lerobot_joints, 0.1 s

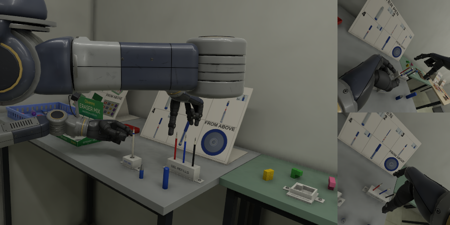R joints 39 93 -92 93 56 -63 61, 599 -140 1019, 11 0 -99, 99 3 11, 96, tips 15 -13 123, 23 102 125, 7 106 126, -10 40 66, -21 39 59. L joints 63 15 -72 94 80 -38 23, 526 31 962, 12 -98 -13, -99 -13 5, 9, tips 16 -30 124, 16 -64 125, 6 -43 73, -10 -40 66, -21 -39 59. Torso joints 588. Base. Camera -84 -656 1248, 75 63 -22, 66 -75 8
{"right_j1.pos": 38.9, "right_j2.pos": 93.2, "right_j3.pos": -91.8, "right_j4.pos": 92.8, "right_j5.pos": 56.1, "right_j6.pos": -63.3, "right_j7.pos": 61.5, "right_grip.pos": 100, "right_thumb_x.pos": 15.2, "right_thumb_y.pos": -12.5, "right_thumb_z.pos": 122.9, "right_index_x.pos": 23.3, "right_index_y.pos": 102.3, "right_index_z.pos": 125.4, "right_middle_x.pos": 6.5, "right_middle_y.pos": 106.0, "right_middle_z.pos": 125.5, "right_ring_x.pos": -10.1, "right_ring_y.pos": 40.2, "right_ring_z.pos": 65.8, "right_little_x.pos": -21.1, "right_little_y.pos": 39.3, "right_little_z.pos": 59.3, "left_j1.pos": 62.5, "left_j2.pos": 15.5, "left_j3.pos": -72.3, "left_j4.pos": 94.0, "left_j5.pos": 80.3, "left_j6.pos": -37.5, "left_j7.pos": 22.7, "left_grip.pos": 10, "left_thumb_x.pos": 15.6, "left_thumb_y.pos": -29.5, "left_thumb_z.pos": 123.6, "left_index_x.pos": 15.8, "left_index_y.pos": -64.4, "left_index_z.pos": 124.9, "left_middle_x.pos": 6.0, "left_middle_y.pos": -43.4, "left_middle_z.pos": 73.5, "left_ring_x.pos": -9.8, "left_ring_y.pos": -40.1, "left_ring_z.pos": 65.9, "left_little_x.pos": -21.1, "left_little_y.pos": -39.1, "left_little_z.pos": 59.3, "t1.pos": 588.1, "forward.pos": 0.0, "left.pos": 0.0, "turn_left.pos": 0.0}

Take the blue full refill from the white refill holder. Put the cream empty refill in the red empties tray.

{"right_j1.pos": 38.1, "right_j2.pos": 92.9, "right_j3.pos": -92.0, "right_j4.pos": 91.2, "right_j5.pos": 55.0, "right_j6.pos": -63.4, "right_j7.pos": 62.1, "right_grip.pos": 100, "right_thumb_x.pos": 14.7, "right_thumb_y.pos": -12.6, "right_thumb_z.pos": 122.6, "right_index_x.pos": 23.5, "right_index_y.pos": 105.6, "right_index_z.pos": 124.2, "right_middle_x.pos": 6.5, "right_middle_y.pos": 106.0, "right_middle_z.pos": 125.4, "right_ring_x.pos": -10.2, "right_ring_y.pos": 40.2, "right_ring_z.pos": 65.7, "right_little_x.pos": -21.4, "right_little_y.pos": 39.4, "right_little_z.pos": 58.7, "left_j1.pos": 62.4, "left_j2.pos": 15.3, "left_j3.pos": -71.6, "left_j4.pos": 94.5, "left_j5.pos": 81.9, "left_j6.pos": -37.9, "left_j7.pos": 23.7, "left_grip.pos": 12, "left_thumb_x.pos": 14.7, "left_thumb_y.pos": -26.9, "left_thumb_z.pos": 124.4, "left_index_x.pos": 14.9, "left_index_y.pos": -66.0, "left_index_z.pos": 125.6, "left_middle_x.pos": 6.5, "left_middle_y.pos": -43.6, "left_middle_z.pos": 74.1, "left_ring_x.pos": -9.8, "left_ring_y.pos": -40.3, "left_ring_z.pos": 66.0, "left_little_x.pos": -21.1, "left_little_y.pos": -39.1, "left_little_z.pos": 60.3, "t1.pos": 588.1, "forward.pos": 0.0, "left.pos": 0.0, "turn_left.pos": 0.0}
